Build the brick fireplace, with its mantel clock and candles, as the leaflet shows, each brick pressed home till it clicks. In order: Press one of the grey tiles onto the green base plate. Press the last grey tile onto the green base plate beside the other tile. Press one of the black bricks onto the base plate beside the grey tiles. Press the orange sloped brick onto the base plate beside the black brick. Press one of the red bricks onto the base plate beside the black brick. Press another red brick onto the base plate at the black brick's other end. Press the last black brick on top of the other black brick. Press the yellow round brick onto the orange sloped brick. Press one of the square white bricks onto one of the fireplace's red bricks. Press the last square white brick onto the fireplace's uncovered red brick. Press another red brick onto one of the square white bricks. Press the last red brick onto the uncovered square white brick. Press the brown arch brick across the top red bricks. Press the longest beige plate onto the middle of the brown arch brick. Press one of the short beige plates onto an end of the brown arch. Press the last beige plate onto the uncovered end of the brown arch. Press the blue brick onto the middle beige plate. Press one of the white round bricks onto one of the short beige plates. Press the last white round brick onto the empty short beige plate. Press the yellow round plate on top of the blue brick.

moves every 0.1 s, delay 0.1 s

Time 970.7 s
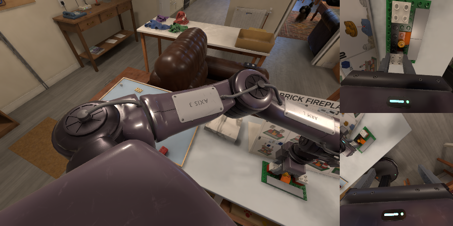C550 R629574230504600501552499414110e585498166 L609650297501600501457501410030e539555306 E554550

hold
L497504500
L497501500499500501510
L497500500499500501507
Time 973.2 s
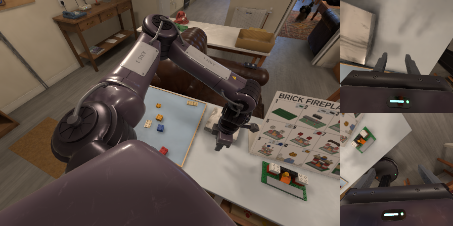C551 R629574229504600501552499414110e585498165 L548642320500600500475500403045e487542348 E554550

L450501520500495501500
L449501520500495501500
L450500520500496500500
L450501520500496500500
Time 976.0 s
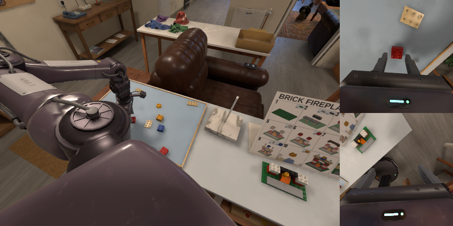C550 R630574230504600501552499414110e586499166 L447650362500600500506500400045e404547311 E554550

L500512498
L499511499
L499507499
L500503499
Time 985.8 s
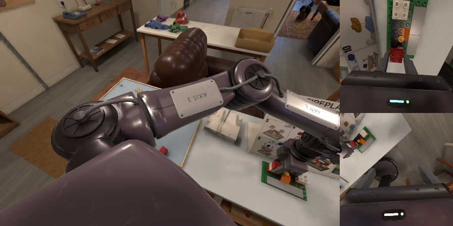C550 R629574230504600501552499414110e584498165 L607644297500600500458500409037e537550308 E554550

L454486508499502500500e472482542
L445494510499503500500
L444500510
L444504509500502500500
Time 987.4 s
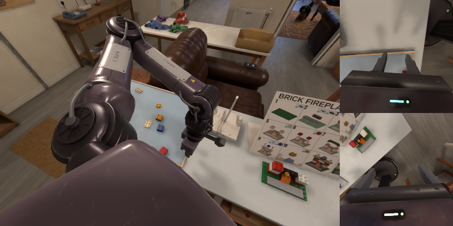C550 R629574230504600501552499414110e585498165 L518643312500600500445500417046e462545350 E554550

L448506508500503501500
L456508506
L466510504501501500500
L480510503
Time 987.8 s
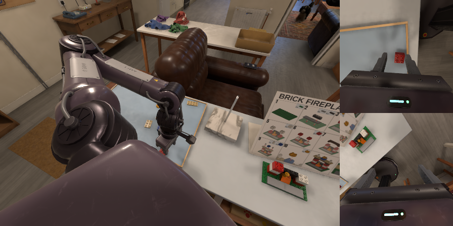C550 R629574230504600501552499414110e586498165 L497646316500600499442500418046e432553340 E554550

L492508502
L498505501
hold
hold
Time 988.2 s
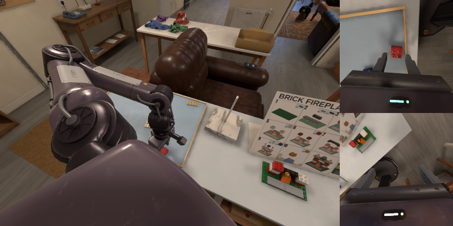C550 R630574230504600501552499414110e586498166 L491649317500600500442500419046e425556335 E554550

hold
hold
hold
L501499498
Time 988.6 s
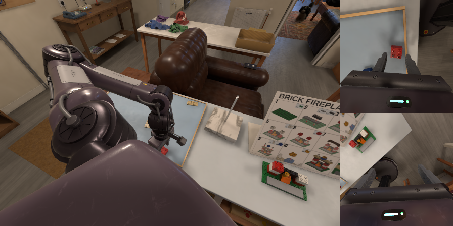C550 R629574230504600501552499414110e586498166 L491649317500600500442500419046e425556335 E554550

L502499498500501500500
hold
L499500499500500500500
hold
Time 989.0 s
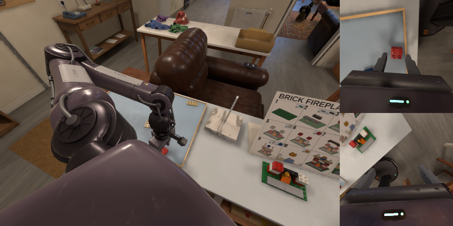C550 R629574230504600501552499414110e586498166 L492649316500600500441500419046e425556336 E554550

hold
L500502499
L500505499
L500507499
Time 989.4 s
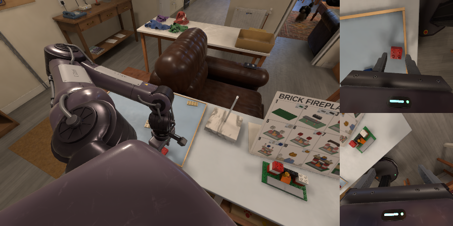C550 R629574230504600501552499414110e586498166 L492650316500600500441500419046e426556336 E554550

L500507499
L499507499
L499508499
L499507499
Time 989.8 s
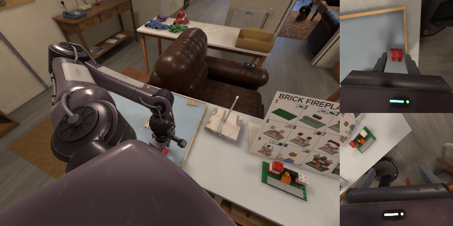C550 R629574230504600501552499414110e586498166 L492653316500600500441500419046e427555337 E554550

L500505500
hold
L500501499
L500500499500500500460
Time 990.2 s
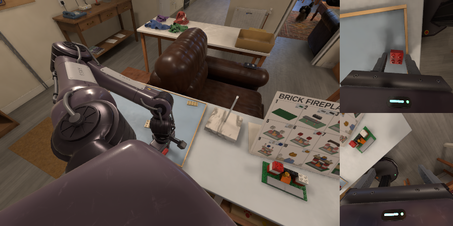C550 R629574230504600501552499414110e586498166 L492656316500600500441500419046e428555338 E554550

L499500499500500500460
L499499499500500500460
hold
L500499500500500500469
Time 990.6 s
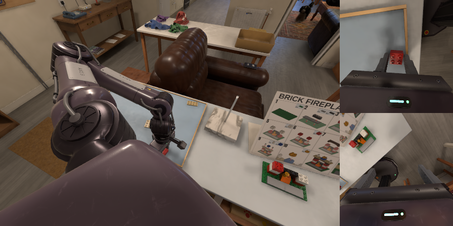C550 R629574230504600501552499414110e586498166 L492656316500600500441500419031e429555338 E554550

hold
hold
hold
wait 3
L505488499500499500500
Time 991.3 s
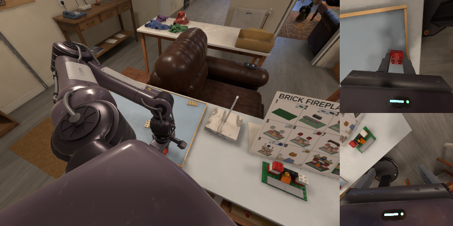C550 R629574230504600501552499414110e586498166 L492656316500600500441500419030e429555338 E554550

L514478498500498500500
L529476497500497500500
L543479498500496500500
L550484498500495500500
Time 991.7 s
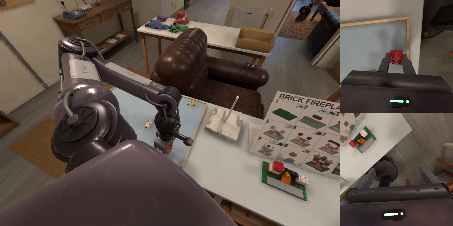C550 R630574230504600501552499414110e586498166 L499649316500600500444500417030e436553343 E554550

L551487497500495500500
L551487497500495500500
L551487497500495500500
L551487497500495499500
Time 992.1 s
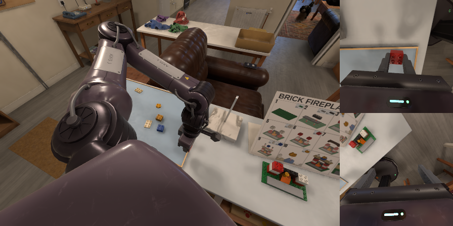C551 R629574230504600501552499414110e585498165 L521642316499600500450500413030e462546350 E554550

L551488497500496499500
L551488498500496499500e549485490
L551488498500495500500
L551487498500495500500e545486484
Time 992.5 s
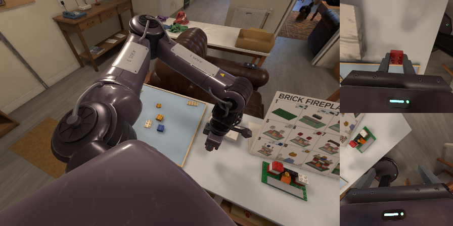C551 R629574230504600501552499414110e585498165 L544637315500600500456499410030e485541348 E554550

L551487497500495499500e544485480
L551487498501495499500e541489479
L550488499501495499500e540496477
L550488499500495499500e540499474
